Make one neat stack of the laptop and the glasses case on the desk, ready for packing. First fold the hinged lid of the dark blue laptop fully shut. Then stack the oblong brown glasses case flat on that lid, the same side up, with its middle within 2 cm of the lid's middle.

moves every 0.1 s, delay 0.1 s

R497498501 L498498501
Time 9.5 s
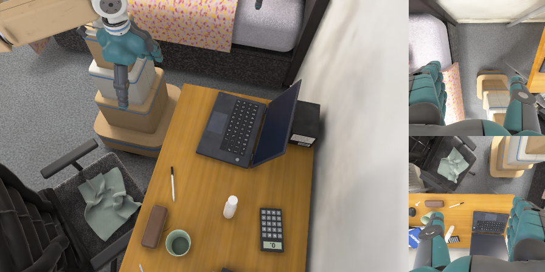C563 R452662380501600500524500597156t500404681i543593684m514593684r486593684l457593684e371602360 L565697528500600500476500403157t500597680i543407683m514407683r486407683l457407683e487644555

R498498501
R502498503502499498500
R508499507504498496500 L499499502
R515500512506496493500
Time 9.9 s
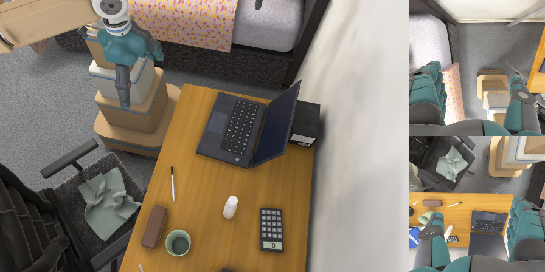C563 R454662381502600502523497597156t500404681i543593684m514593684r486593684l457593684e372603360 L565697528500600501476501403157t500597680i543407683m514407683r486407683l457407683e487644555

R523500516509495490500
R530498520512494487500
R537495523514493484500
R543491525515493480500
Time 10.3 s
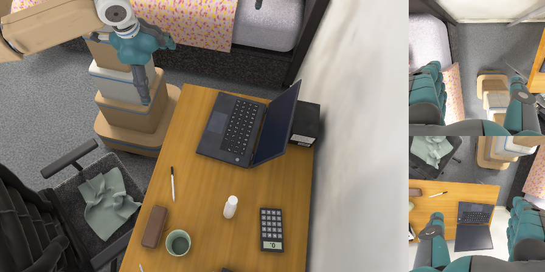C563 R469662390520596521511476597156t500404681i543593684m514593684r486593684l457593684e375612361 L565697528500600501476501403157t500597680i543407683m514407683r486407683l457407683e487644555

R550486526515493476500
R554479526516493473500
R559472525517494470500
R561466520516497468500
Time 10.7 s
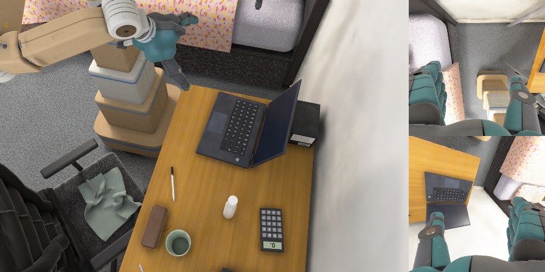C563 R493653401549574546487454588156t500404681i543593684m514593684r486593684l457593684e380624364 L565697528500600501476501403157t500597680i543407683m514407683r486407683l457407683e487644555

R562460513515500466500
R562454505514504464500 L498498501
R559452497514508464500
R555453487513513465500
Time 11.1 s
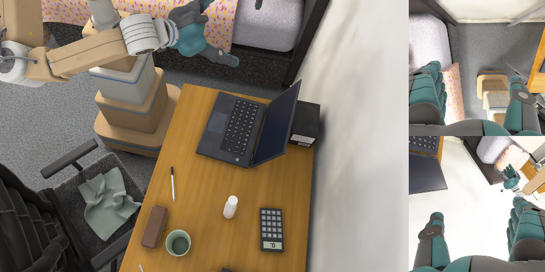C563 R521634403578530555464449578156t500404681i543593684m514593684r486593684l457593684e390639370 L565697528500600501476501403157t500597680i543407683m514407683r486407683l457407683e487644555

R551456477512517467500
R547462468511521470500
R541472462511525475500
R535483458513527480500
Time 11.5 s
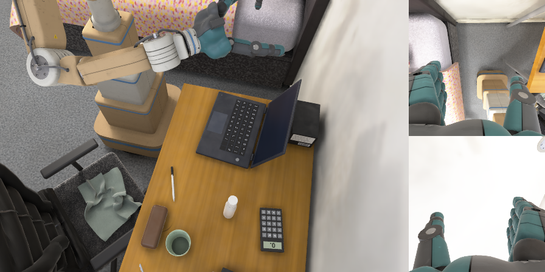C563 R543618389594485532465451580156t500404681i543593684m514593684r486593684l457593684e401651381 L565697528500600501476501403157t500597680i543407683m514407683r486407683l457407683e487644555

R528489458517527485500
R523496460521525490500
R518507464523523494500
R516520468523522499500
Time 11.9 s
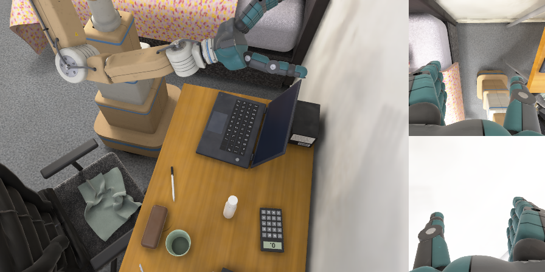C563 R553616372594467495481436574156t500404681i543593684m514593684r486593684l457593684e409658390 L565697528500600501476501403157t500597680i543407683m514407683r486407683l457407683e487644555

R514531475522521503500
R513538484521518508500
R511544492519515510500
R509546500518512511500
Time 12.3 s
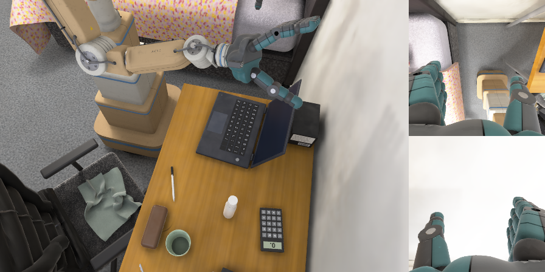C563 R560631361590481460504415552156t500404681i543593684m514593684r486593684l457593684e419663402 L565697528500600501476501403157t500597680i543407683m514407683r486407683l457407683e487645555

R507546506516509512500
R507542511514506512500
R505538513512505512500
R503531515510503510500
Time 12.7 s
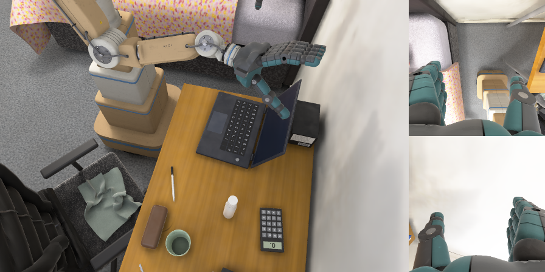C563 R564654364585509447527408527156t500404681i543593684m514593684r486593684l457593684e427665414 L565697528500600501476501403157t500597680i543407683m514407683r486407683l457407683e487645555

R501524514508501508500
R500517510505501506500
R500508507503500504500
R499502503
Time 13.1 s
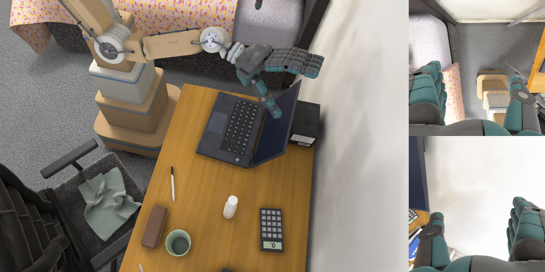C563 R565663369582521447536409519156t500404681i543593684m514593684r486593684l457593684e429665417 L565697528500600501476501403157t500597680i543407683m514407683r486407683l457407683e487645555

hold
hold
hold
hold
hold
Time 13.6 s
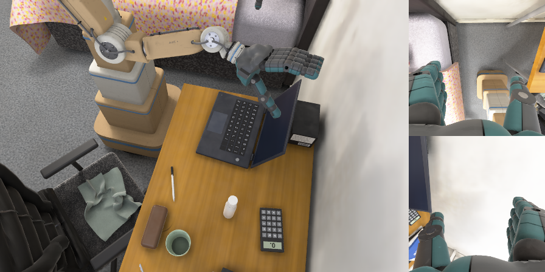C563 R565663369582522448536409519156t500404681i543593684m514593684r486593684l457593684e429665417 L565697528500600501476500403157t500597680i543407683m514407683r486407683l457407683e487645555

R498497501
R497496502
hold
R498497501
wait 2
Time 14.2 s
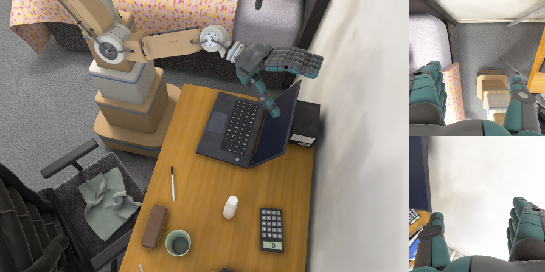C563 R565663369582522448536409519156t500404681i543593684m514593684r486593684l457593684e429666417 L565697528500600501476500403157t500597680i543407683m514407683r486407683l457407683e487645555

R500497500503501503500t500504500i500496500m500496500r500496500l500496500
R502497500507501506500t500510500i500490500m500490500r500490500l500490500
R504496500511500509500t500511500i500488500m500488500r500488500l500488500
R504498499514499513500t500510500i500489500m500489500r500489500l500489500
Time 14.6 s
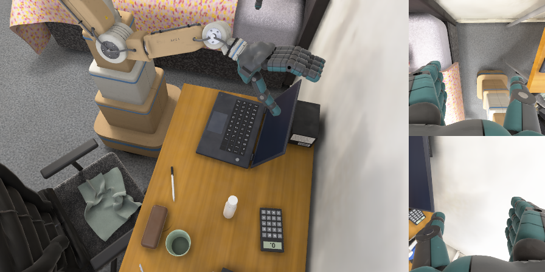C563 R566663369580531449542410512152t500409681i543587684m514587684r486587684l457587684e431664416 L565697528500600501476501403157t500597680i543407683m514407683r486407683l457407683e487645555

R505497499517499516500t500510499i500489500m500489500r500489500l500489500
R505497499519499518500t500510499i500489500m500489500r500489500l500489500
R506496499520499519500t500510499i500489499m500489499r500489499l500489499
R505497499520499518500t500510499i500489499m500489499r500489499l500489499
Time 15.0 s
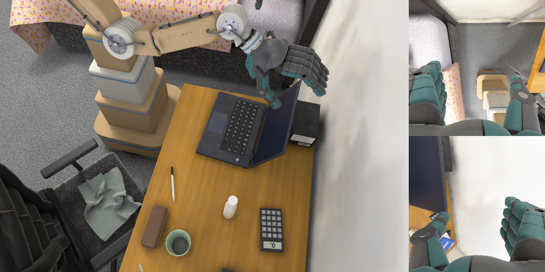C563 R569664368567565464566425488124t500422681i543572684m514572684r486572684l457572684e445646407 L565697528500600501476501403157t500597680i543407683m514407683r486407683l457407683e487645555

R504496499517500516500t500511500i500490500m500490500r500490500l500490500
R502496499513500513500t500511500i500495500m500495500r500495500l500495500
R501496500509500509500t500501500i500498500m500498500r500498500l500498500
R499497501506500506500t500507500i500496500m500496500r500496500l500496500
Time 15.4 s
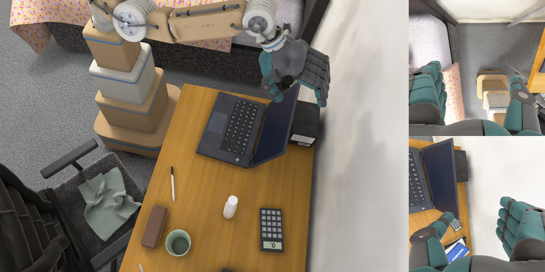C563 R571664367553582479578443475106t500431681i543564684m514564684r486564684l457564684e455630404 L565697528500600501476501403157t500597680i543407683m514407683r486407683l457407683e487645555

R498497502503500503500t500503500i500498500m500498500r500498500l500498500
Rt500506500i500498500m500498500r500498500l500498500
Rt500512500i500495500m500495500r500495500l500495500
Rt500501500i500499500m500499500r500499500l500499500
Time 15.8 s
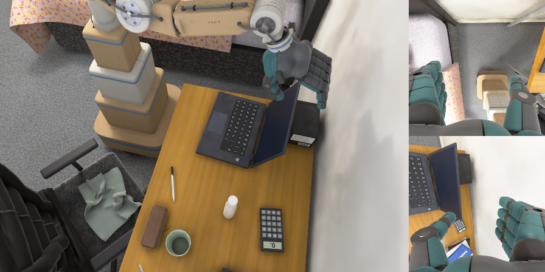C563 R571664367550585483580447472099t500436681i543561683m514561683r486561683l457561683e459623404 L565697528500600501476501403157t500597680i543407683m514407683r486407683l457407683e487645556

Ri500501500m500501500r500501500l500501500
R498501502i500502500m500502500r500502500l500502500e507492504 L498501501e505495496
R497507502e507498504 L498507501e505501496
R497513502e507504504 L498514501e505507496
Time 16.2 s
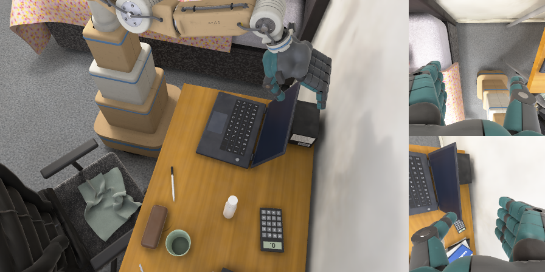C563 R571665367550585483580447473098t500437681i543561683m514561683r486561683l457561683e459623405 L565698528500600501476501403157t500597680i543407683m514407683r486407683l457407683e487645556

R497518501e507509504 L498519501e505511496
R497522502e506511504 L498523501e505514496
R497523502e506512504 L498523501e504514496
R497519502e507511504 L498520501e505513496
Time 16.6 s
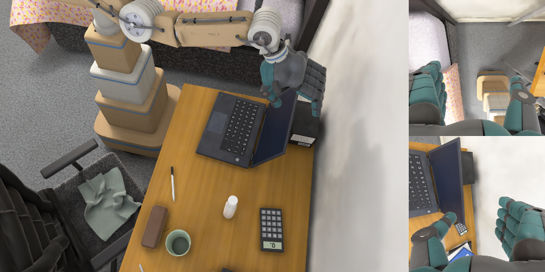C563 R571675367550585483580447472099t500436681i543561683m514561683r486561683l457561683e459631405 L565708528500600501476501403157t500597680i543407683m514407683r486407683l457407683e487653555

R497517502e507510504 L498518501e505513497
R497517502e507510504 L498518501e505513497
R497518502e507510504 L498519502e505513497
R497517502e507509503 L499517501e506512497
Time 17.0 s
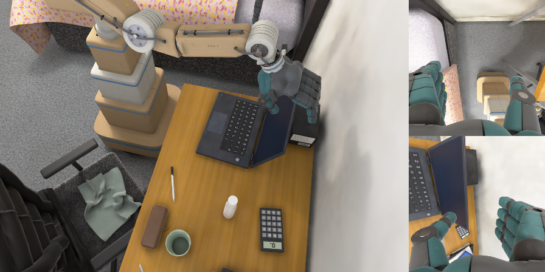C563 R571684367550585482580447473099t500436681i543561683m514561683r486561683l457561683e459640405 L565717528500600501476501403157t500597680i543407683m514407683r486407683l457407683e487662555

R497517501e507510503 L499517501e506512497
R497517501e507510503 L498518501e505513497
R497518502e507510503 L498519501e505514497
R497518502e507511504 L498519501e505514497
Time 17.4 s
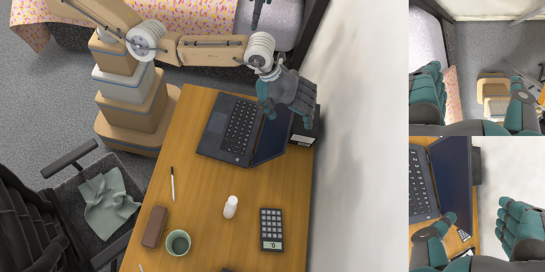C563 R571693367550585482580447473099t500436681i543561683m514561683r486561683l457561683e459649405 L565726528500600501476501403157t500597680i543407683m514407683r486407683l457407683e487671555

R498518502e507511503 L498518501e505513497
R497517502e507511503 L498517501e505513497
R497516502e506511503 L499516501e506513497
R497514501e507511502 L499515501e506514497
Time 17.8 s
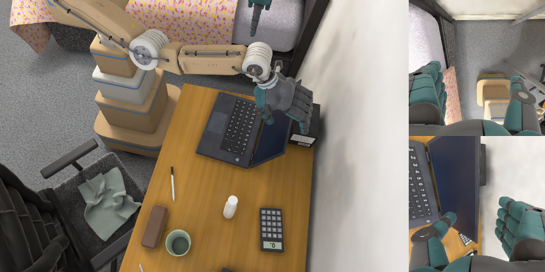C563 R571701367550585482580447473099t500436681i543561683m514561683r486561683l457561683e459659404 L565734528500600501476501403157t500597680i543407683m514407683r486407683l457407683e487680555

R498511501e507509502 L498512501e506513498
R498504502e507502503 L498506501e505505497
hold
hold
